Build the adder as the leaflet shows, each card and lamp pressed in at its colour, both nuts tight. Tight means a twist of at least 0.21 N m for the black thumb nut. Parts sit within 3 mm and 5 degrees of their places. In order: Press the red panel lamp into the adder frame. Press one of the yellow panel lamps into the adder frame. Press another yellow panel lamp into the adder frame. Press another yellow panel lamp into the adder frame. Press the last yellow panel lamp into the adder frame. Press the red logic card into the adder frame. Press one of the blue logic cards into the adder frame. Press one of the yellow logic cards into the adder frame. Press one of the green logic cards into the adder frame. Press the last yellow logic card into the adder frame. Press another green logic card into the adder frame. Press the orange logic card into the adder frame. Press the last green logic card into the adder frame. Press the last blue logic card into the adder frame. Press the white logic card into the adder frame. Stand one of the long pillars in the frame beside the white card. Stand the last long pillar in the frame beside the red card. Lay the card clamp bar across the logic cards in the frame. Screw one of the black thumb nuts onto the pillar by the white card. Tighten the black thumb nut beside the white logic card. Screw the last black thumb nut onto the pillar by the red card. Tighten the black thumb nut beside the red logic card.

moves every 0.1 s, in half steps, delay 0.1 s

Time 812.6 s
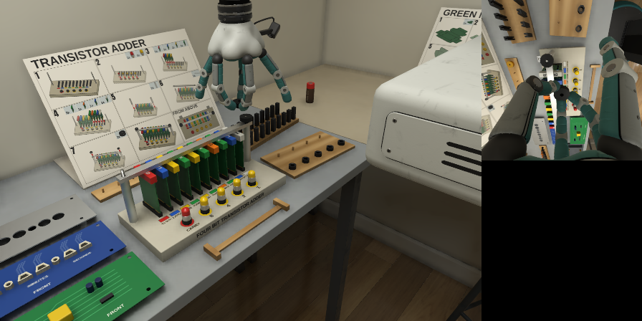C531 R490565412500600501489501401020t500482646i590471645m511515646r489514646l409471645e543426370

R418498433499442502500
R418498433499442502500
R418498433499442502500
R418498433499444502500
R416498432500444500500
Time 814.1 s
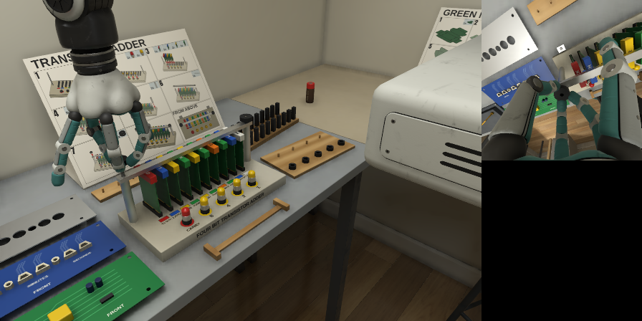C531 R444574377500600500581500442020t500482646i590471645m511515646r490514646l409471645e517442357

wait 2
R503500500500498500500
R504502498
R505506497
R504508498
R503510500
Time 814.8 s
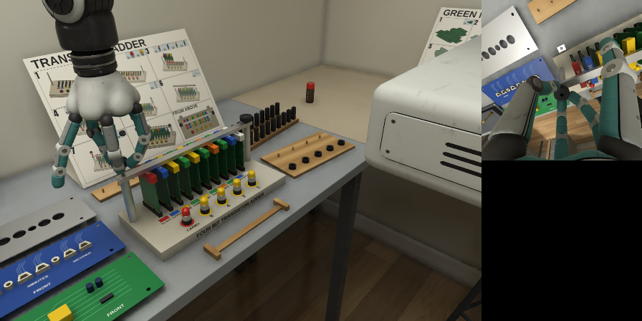C531 R444575377500600500582500443020t500482646i590471645m511515646r490514646l409471645e517442357

R503510500
R503510500
R503508500
R503504500
Rm489486490r511486490
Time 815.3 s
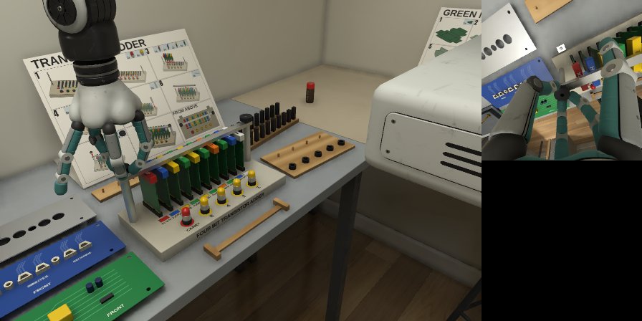C531 R445578377500600500582500442020t500482646i590471645m512515646r490515646l409471645e515444358

hold
hold
R502500501500506500500t500520488m487485489r512484489
R502498501500518500500t500521486m486483487r513483487
R502498501500552500500t500522486
R502500501502586501500
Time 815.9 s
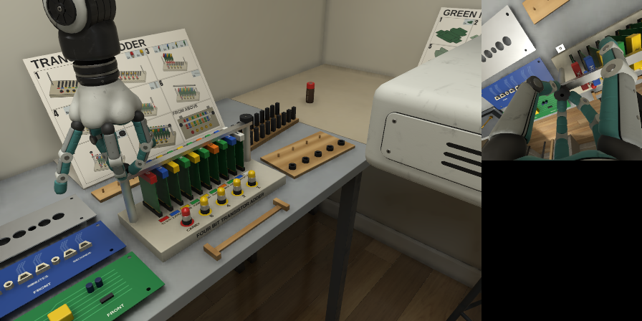C531 R445578377500600500576500435020t500482646i590471645m512515646r490515646l409471645e515444358

R502498501502602501500
R502498501499604502500
R502500501499606502500
R502498501500606500500
R503498500500604500500
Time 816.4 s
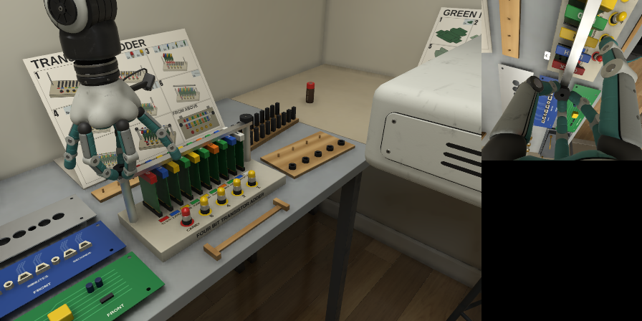C531 R445578377500600500492500400020t500482646i590471645m512515646r490515646l409471645e515444358

R503498500500604500500
R503498500500606500500
R503498500500606500500
R503498500500606500500
R503498500500606500500
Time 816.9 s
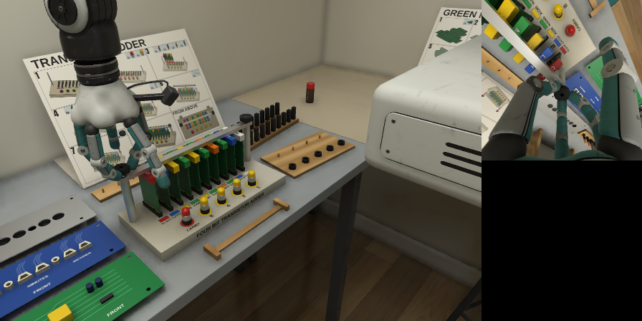C531 R445578377500600500414500450020t500482646i590471645m512515646r490514646l409471645e516444358

R503498500500606500500m485484487
R503498500500606500500
R500498500500604500500
R500498500500604500500
R502498501500606500500
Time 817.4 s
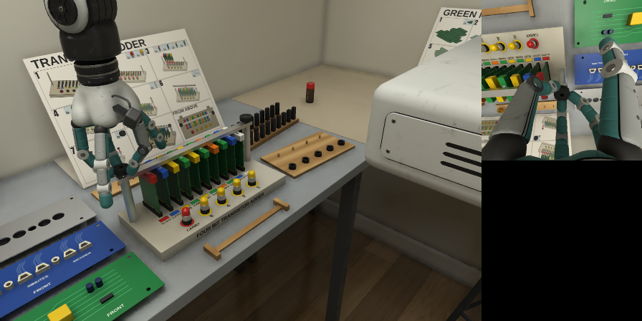C531 R445578377500600500409500543020t500482646i590471645m511515646r489514646l409471645e515444358

R502498501500606500500
R500498500502606501500
R500498500502606501500
R502498501499606502500
R502498501499606502500
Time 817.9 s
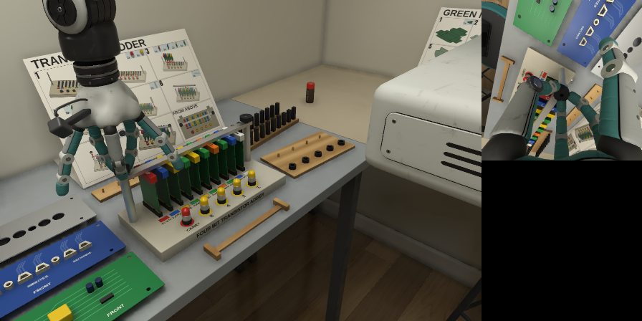C531 R445578377500600500484500599020t500482646i590471645m510515646r489514646l409471645e515444358

R502498501502606501500
R502498501502604501500
R502498501499604502500
R502498501499606502500r515483486
R502498501500606500500
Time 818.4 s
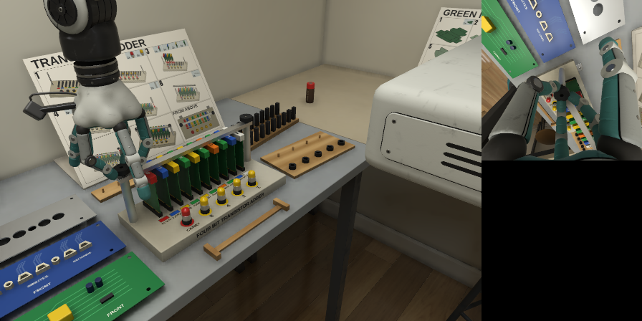C531 R445578377500600500572500569020t500482646i590471645m510515646r489514646l409471645e516444358

R502498501500606500500
R502498501500606500500
R502498501502578501500
R502498501502536501500
hold
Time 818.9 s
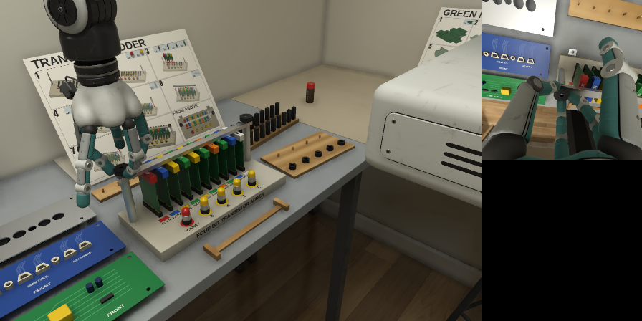C531 R445578377500600500600500496020t500483646i590471645m510515646r489514646l409471645e515444358

hold
R502496501500498500500t500515491m490488491r511488491
R502496501500494500500t500505498m497496498r503496498
R502498501500490500500t500499500m500501500r500501500
R502498501500482500500
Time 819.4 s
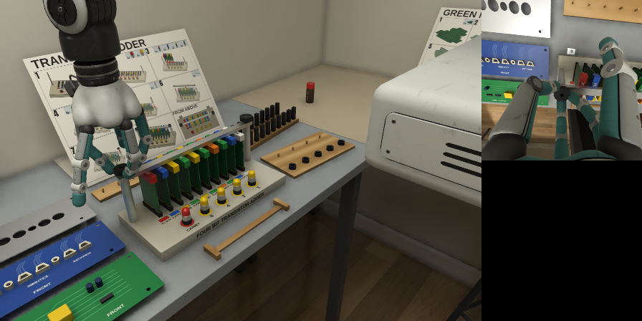C531 R445578377500600500600500493021t500482646i590471645m511516646r489515647l409471645e515444358

R503498500500448500500t500499500m501500500r500500499
R503498500500412500500r500500499
R503498500499394502500t500497499m503502499r500503499
R503498500499392502500t500495499m503503499r500504499
R503498503500392500500m503503499
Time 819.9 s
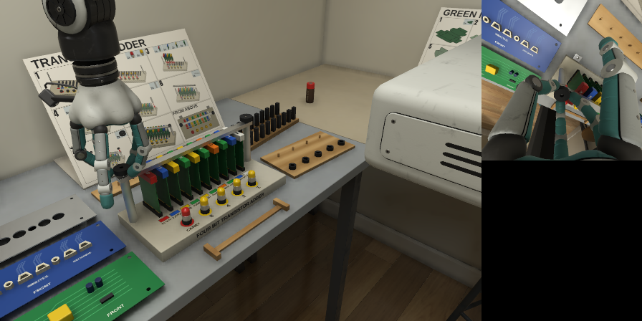C531 R444578377500600500583500556027t500479646i590471645m512518646r486517646l409471645e516444358

R503498500500392500500t500498500i505498497m501501500r499502500l495498497
R503498500500392500500t500499501i513496492l488496492
R503496500500392500500i513496492m500500501r499501501l487496492
R503496500500392500500i514495490l486495490
R503498500500392500500i512496491m501500501l488496491
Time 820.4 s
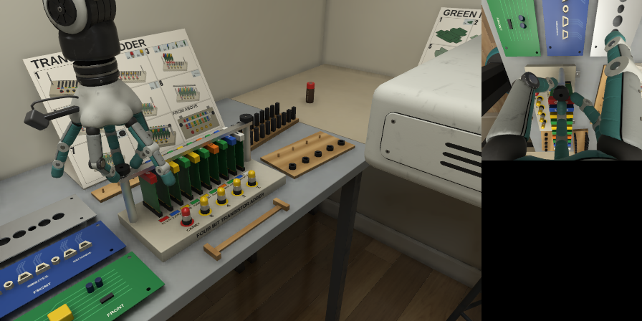C531 R444578377500600500498500600033t500475646i601468639m514520646r485520646l399467638e515444358

R503498500500392500500i510497492l491497493
R503498500500392500500i506498495l494498495
R503498500500392500500i503499497
R503498500500392500500
R503498500500394500500
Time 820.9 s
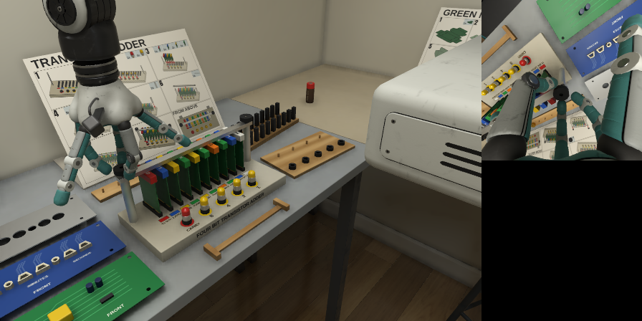C531 R444578377500600500421500561034t500475646i612464630m515520647r485520647l388464630e516444358

R503498500500394500500
R503498500500392500500
R504498501500392500500
R504498501500392500500
R503498500500392500500
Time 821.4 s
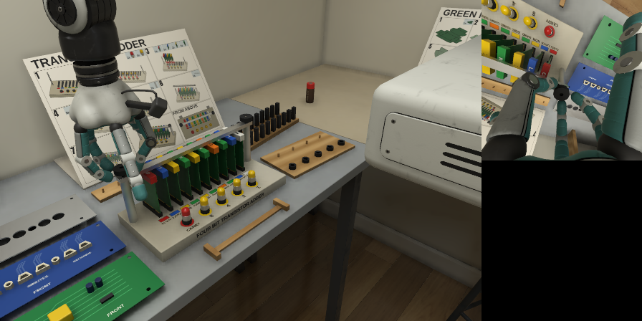C531 R445578377500600500406500467034t500475646i613464629m515520647r485520647l388464630e516444358

R503498500500392500500
R503498500500392500500
R503498500500392500500
R503498500500392500500
R503498500500392500500
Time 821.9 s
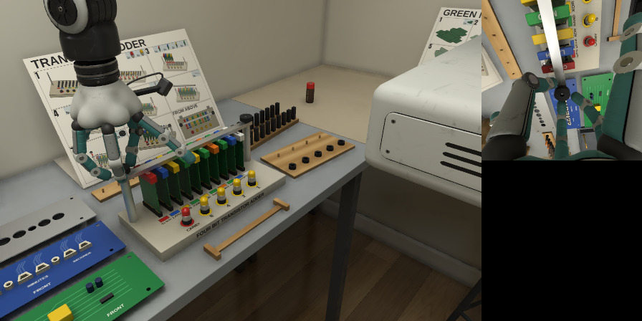C531 R445578377500600500486500401034t500475646i613464629m515520647r485520647l388464630e515444358

R502496501500392500500
R502496501500394500500
R503498500500394500500
R503498500500392500500
R503498500499420502500
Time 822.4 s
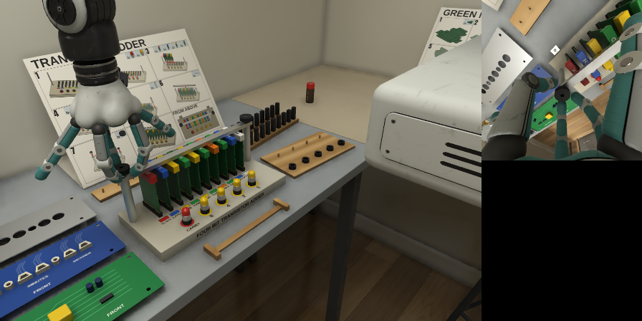C531 R444578377500600500568500426034t500475646i613464629m515520647r485520647l388464630e515444358

R503498500499462502500
hold
hold
Rm499499500
R503498500502504501500t500503500m497497500r502497500
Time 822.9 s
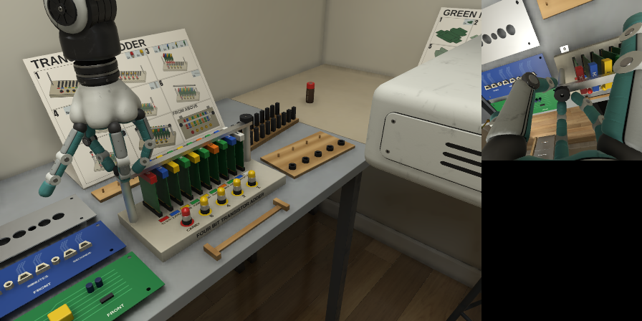C531 R444578377500600500590500456034t500475646i613464629m515520647r485520647l388464630e515444358

R503498500502506501500t500505500m496496500r503496500
R503498500500508500500m496495500r503496500
R503498500500518500500t500505500m497495500r503496500
R503498500500552500500t500505500m499499499r503496500
R503498500500584500500t500505500r500499499
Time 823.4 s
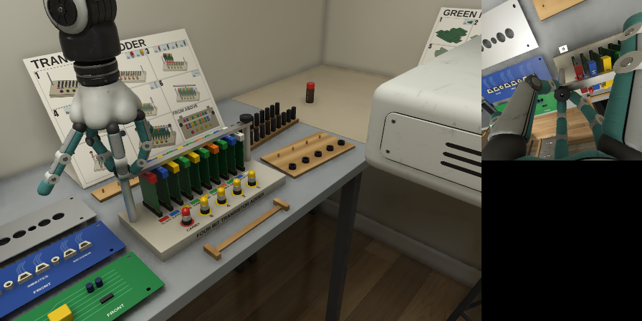C531 R445578377500600500584500445024t500481647i613464629m512516648r488517647l388464630e516444358

R503498500500578500500t500507496i498500502m493493495r504493496l501500500
R503498500500554500500t500515490i495501505m487485491r509487491l503501503
R503498500500538500500t500522484i494502505m483480486r513481487l506502505
R503496500500534500500t500517489i494502505m487485490r510486491l506502505
R503496500502534501500t500515491i494502505m488487491r509488492l506502505
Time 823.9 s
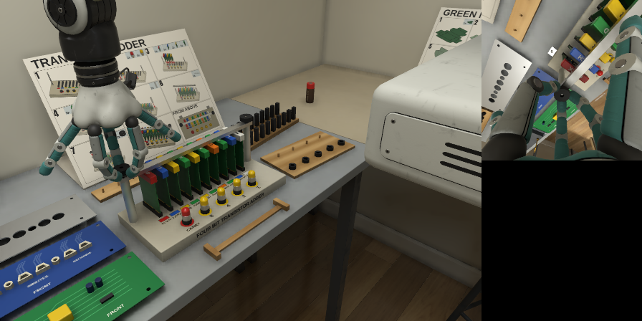C531 R445578377500600500542500409020t500483646i608465634m512514647r489515646l391465633e515444358

R503496500502536501500i494502505l506502505
R503496500499552502500i494502505r510489492l506502505
R502496501499578502500i494502504l506502504
R502496501500600500500t500517490m488487490r510488492
R501496498500608500500t500519488i498501501m486485488r511486490
